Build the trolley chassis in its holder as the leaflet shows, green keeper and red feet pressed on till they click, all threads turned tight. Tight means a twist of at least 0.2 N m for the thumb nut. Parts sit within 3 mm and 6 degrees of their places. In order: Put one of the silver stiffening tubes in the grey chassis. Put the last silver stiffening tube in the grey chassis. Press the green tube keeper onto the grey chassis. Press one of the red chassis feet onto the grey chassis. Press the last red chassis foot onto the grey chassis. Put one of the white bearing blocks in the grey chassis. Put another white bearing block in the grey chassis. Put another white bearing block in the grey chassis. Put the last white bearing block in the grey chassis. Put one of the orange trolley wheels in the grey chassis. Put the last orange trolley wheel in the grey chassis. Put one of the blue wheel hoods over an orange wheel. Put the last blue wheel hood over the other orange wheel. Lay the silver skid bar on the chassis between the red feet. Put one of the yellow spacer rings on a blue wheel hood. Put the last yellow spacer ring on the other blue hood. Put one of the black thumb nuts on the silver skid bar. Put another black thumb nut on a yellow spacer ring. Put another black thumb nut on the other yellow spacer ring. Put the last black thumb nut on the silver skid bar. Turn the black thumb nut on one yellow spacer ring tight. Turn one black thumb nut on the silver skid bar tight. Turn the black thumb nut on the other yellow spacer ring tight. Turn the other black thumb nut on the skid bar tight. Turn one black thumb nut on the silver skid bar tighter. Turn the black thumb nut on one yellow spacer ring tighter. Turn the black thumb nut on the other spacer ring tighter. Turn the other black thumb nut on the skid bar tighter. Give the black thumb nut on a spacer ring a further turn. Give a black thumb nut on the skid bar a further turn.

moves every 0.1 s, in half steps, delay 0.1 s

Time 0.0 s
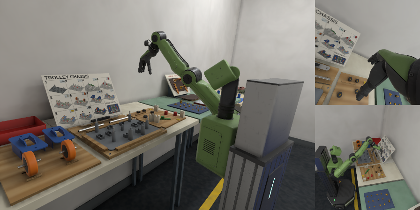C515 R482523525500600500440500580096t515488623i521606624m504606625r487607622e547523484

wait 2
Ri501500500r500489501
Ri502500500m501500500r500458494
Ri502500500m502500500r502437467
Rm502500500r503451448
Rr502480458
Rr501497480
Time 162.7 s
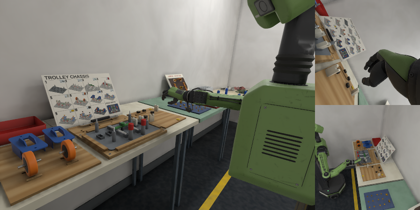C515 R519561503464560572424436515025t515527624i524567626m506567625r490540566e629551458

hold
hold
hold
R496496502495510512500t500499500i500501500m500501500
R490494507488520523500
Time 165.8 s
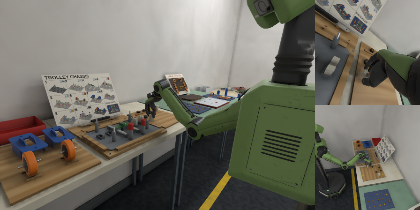C515 R496586502512599508444500583027t515526624i524568626m506568625r490540566e553580444

hold
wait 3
Rt500506500i500494500m500495500
hold
Rt500505500i500494500m500495500
Rt500505500i500494500m500495500
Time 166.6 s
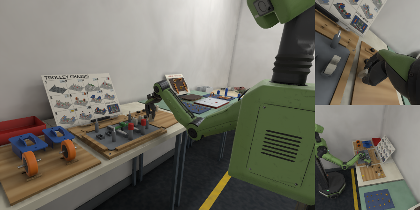C515 R496587502512599508444500583016t515531624i524562626m506563625r490540566e553580444

Rt500504500i500494500m500495500
Rt500505500i500493500m500495500
Rt501502499i500497499m500499499
Rt501509497i499495498m500497498r500500499
Rt502516495i498493497m500494497r500500497
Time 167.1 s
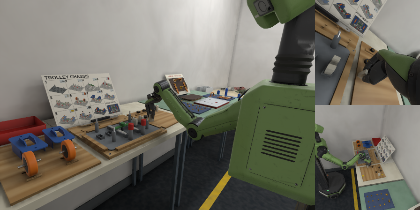C515 R496587502512599508444500583011t515532625i524557626m506559625r490540566e553580444

Rt502519493i498491496m500492496
R500488498t502518494r500500497
R500464500i498490496r500500497
R500436500500500502500m499492497
R500416500r500500497
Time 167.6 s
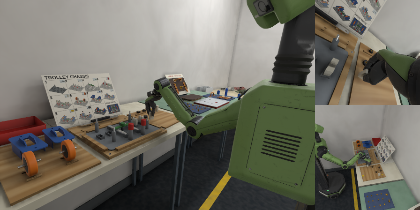C515 R496579502512599508444500583009t514534624i524557625m506559625r490540561e551577445

R502408504507500508500
R505412510519502517500t503518494r500501497
R507436516530502526500
R511466517536504532500
R513490515540502533500r500501498
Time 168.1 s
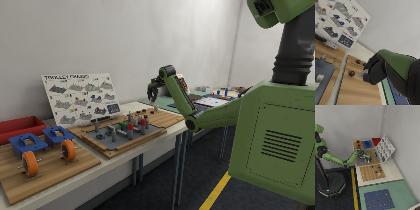C515 R497560506495596528448473581009t515534624i524557625m506559625r490541557e555575448

R517500513542498533500
R521502509542492533500
R524502504542488531500
R526502498542480525500
R528502494539472519500
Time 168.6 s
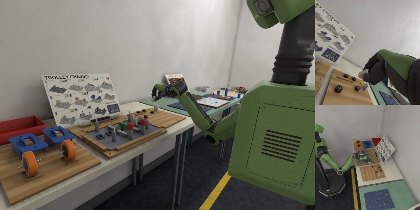C515 R501559509465572561456431557009t515534624i524557625m506559625r490542556e584588448

R529502490537466514500
R529502488534460506500
R529500484530456496500
R525500484525454488500
R521500485521454481500
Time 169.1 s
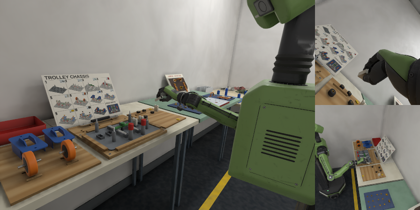C515 R508559505440552561443419514009t515534624i524557625m506558625r490542556e620570454

R521500485516456475500
R519498483512456471500
R517498483508458467500
R515498483504462464500
R513498483502466464500
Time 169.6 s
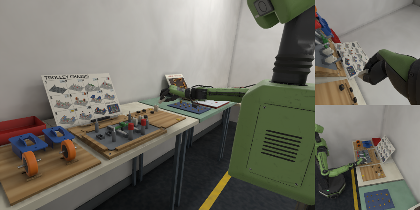C515 R513559500437567539423441477009t515534624i524557625m506558625r490542556e629531460

R511498487500472468500
R507498491498480476500
R506498494499488484500
hold
hold
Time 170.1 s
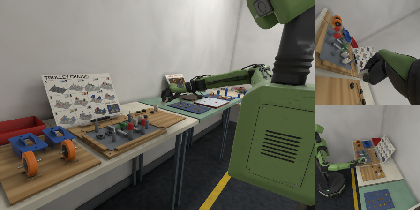C515 R515559497444577531418453467009t515534624i524557625m506558625r490542556e624513461

hold
R498500500
B500500502
B500500512
R498500498 B500500527
B500500541
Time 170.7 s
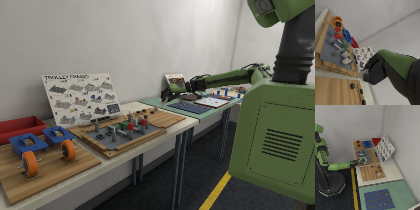C515 R510559495442576529419453464009t515534624i524557625m506558625r490542556e619513462

R496500498 B500500552
B500500561
R498498498 B500500568
B500500572
R498500498 B500500573
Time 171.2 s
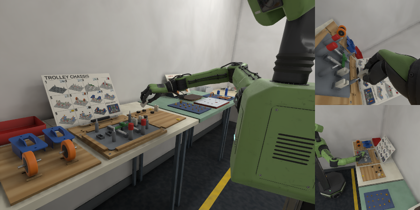C515 R475559473437577515430453446009t515534624i524557625m506558625r490542556e589513468

B500500571
B500500567
B500500559
B500500550
B500500539
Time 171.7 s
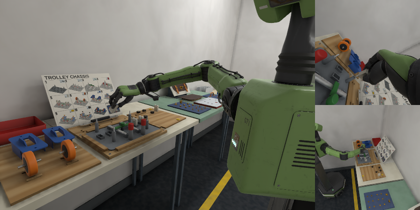C515 R446559443436577499445453431009t515534624i524557625m506558625r490542556e558513466

B500500526
R501500503 B500500511
hold
hold
hold
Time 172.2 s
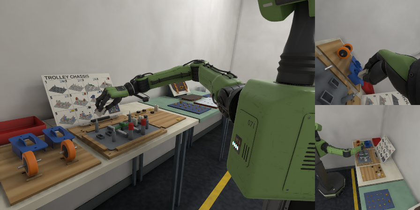C515 R441560437436577496448453428009t515534624i524557625m506558625r490542556e552513465

hold
R504498502502494488500
R510498507503490474500
R511496508506488464500
R510496507507490458500
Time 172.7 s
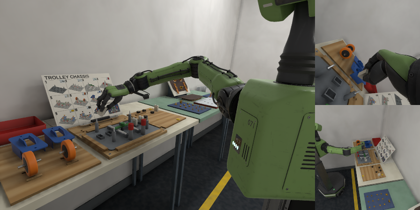C515 R443560439446584494447461425009t515534624i524557625m506558625r490542556e547503461

R510502507507492454500
R509512505507496454500
R507534504508500459500
R505558503509504466500
R502568501508508481500
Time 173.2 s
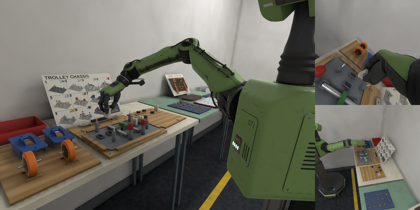C515 R447567440487599499439491421009t515534624i524557625m506558625r490542556e530491450

R500564500506510494500
R500550500504510500500
R501538498504506500500
R499520497504502500500
R498506499
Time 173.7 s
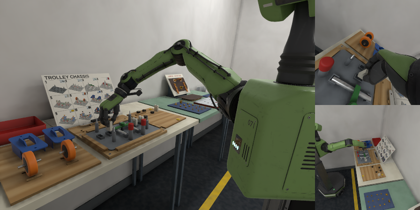C515 R448580440490599504434497425009t515534624i524557625m506558625r490542556e527494450

hold
hold
hold
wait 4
R500502500499502502500
R502506501
